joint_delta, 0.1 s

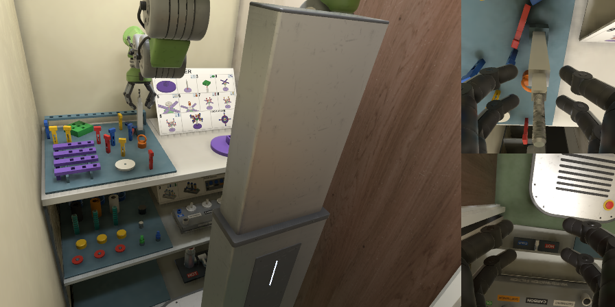R joints -4 -21 7 76 155 88 58, 215 -186 665, -21 0 -98, -17 99 3, 50, tips 18 -33 147, 18 33 147, -18 33 147, -18 -33 147. L joints -5 44 25 23 135 128 -130, 630 147 997, -17 -1 -98, 2 -100 0, 42, tips 18 29 146, 18 -29 147, -18 -29 147, -18 29 147. Torso joints 829. Base. Camera -535 403 1469, 74 -46 -49, -46 -88 13

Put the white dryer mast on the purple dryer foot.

R500500500500500500500501i500500500m500500500r500499500 L500500500500500500500491t500496500i500505500m500505500r500495500 B500500500
